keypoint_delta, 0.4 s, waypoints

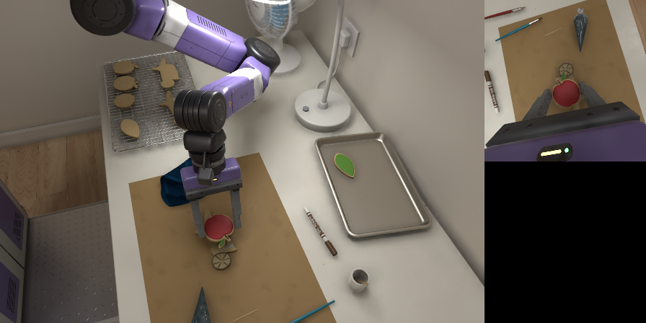R -49 720 431, 10 94 -34, -96 0 -27, 67. Camera 774, 0 76 65, 100 0 0

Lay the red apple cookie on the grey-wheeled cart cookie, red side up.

R498524504495499499503499502
